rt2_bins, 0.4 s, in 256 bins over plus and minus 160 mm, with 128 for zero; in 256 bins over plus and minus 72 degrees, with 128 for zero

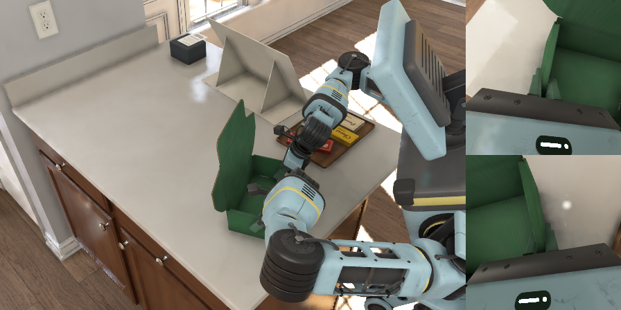R 487 -114 25, 44 1 -90, 2 -100 0, 9. L 487 121 46, 49 1 -87, 3 -100 0, 9. Base. Camera 283 851 969, 26 -70 -66, -94 -34 0

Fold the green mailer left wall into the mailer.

0 130 128 124 128 128 128 237 128 128 114 128 128 128 237 128 128 128
